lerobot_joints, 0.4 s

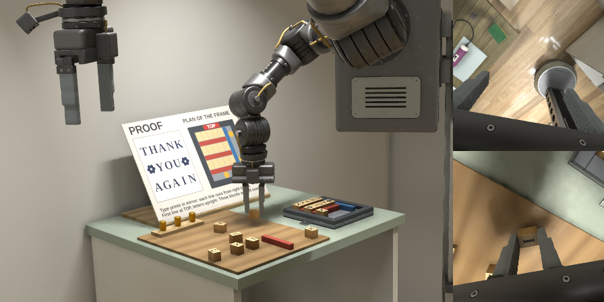R joints 76 54 -118 101 -52 -15 -145, 424 -399 52, 1 0 -100, -99 -16 -1, 27. L joints -27 135 24 104 -68 35 131, 462 469 456, 0 0 -100, 0 -100 0, 110. Torso joints 906. Camera -31 1496 621, 26 -94 -21, -97 -26 -4
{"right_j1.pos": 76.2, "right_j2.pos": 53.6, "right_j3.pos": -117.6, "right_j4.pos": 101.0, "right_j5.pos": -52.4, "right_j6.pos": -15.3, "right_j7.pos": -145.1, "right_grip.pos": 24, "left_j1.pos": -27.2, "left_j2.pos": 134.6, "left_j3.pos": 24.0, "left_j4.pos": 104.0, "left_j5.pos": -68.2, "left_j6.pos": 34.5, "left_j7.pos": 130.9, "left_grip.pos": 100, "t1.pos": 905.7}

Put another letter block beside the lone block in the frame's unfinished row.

{"right_j1.pos": 79.8, "right_j2.pos": 61.6, "right_j3.pos": -118.9, "right_j4.pos": 112.3, "right_j5.pos": -55.3, "right_j6.pos": -18.5, "right_j7.pos": -133.6, "right_grip.pos": 0, "left_j1.pos": -27.1, "left_j2.pos": 134.6, "left_j3.pos": 24.1, "left_j4.pos": 104.1, "left_j5.pos": -68.3, "left_j6.pos": 34.6, "left_j7.pos": 131.0, "left_grip.pos": 100, "t1.pos": 905.3}
